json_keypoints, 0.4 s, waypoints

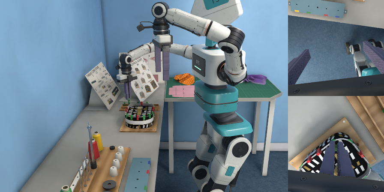R 513 -300 140, -1 0 -100, -89 -45 1, 7. L 430 330 463, 0 0 -100, 0 -100 0, 128. Base. Camera 705 1496 790, -15 -93 -34, -98 18 -4
{"right": {"points": [514.4, -299.6, 260.1, 525.1, -293.8, 139.9, 501.1, -306.0, 140.2]}, "left": {"points": [430.2, 329.6, 582.9, 430.4, 255.6, 462.9, 430.3, 403.6, 462.9]}, "base": [0.0, 0.0, 0.000]}

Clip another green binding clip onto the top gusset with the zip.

{"right": {"points": [541.4, -204.6, 259.1, 551.0, -203.7, 139.1, 531.1, -205.4, 139.2]}, "left": {"points": [430.3, 329.5, 582.9, 430.5, 255.4, 462.9, 430.4, 403.4, 462.8]}, "base": [-0.2, 0.0, 0.000]}
